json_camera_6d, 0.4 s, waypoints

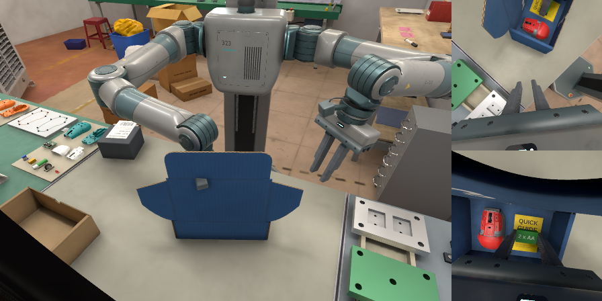R -57 165 703, 2 78 63, -100 0 3, 55. L 244 56 648, -16 76 63, -49 -61 62, 26. Base. Camera 595, -1 -78 -63
{"right": {"position": [-0.057, 0.165, 0.703], "rotation": [-0.027, 0.626, -0.779, -1.000, -0.005, 0.031], "gripper": 0.055}, "left": {"position": [0.244, 0.056, 0.648], "rotation": [-0.859, 0.203, -0.469, -0.485, -0.613, 0.623], "gripper": 0.026}, "base": [0.000, 0.000, 0.000]}

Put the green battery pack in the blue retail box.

{"right": {"position": [-0.057, 0.155, 0.696], "rotation": [-0.027, 0.627, -0.778, -1.000, -0.006, 0.030], "gripper": 0.070}, "left": {"position": [0.243, 0.056, 0.648], "rotation": [-0.859, 0.204, -0.469, -0.486, -0.613, 0.623], "gripper": 0.026}, "base": [0.000, 0.000, 0.000]}
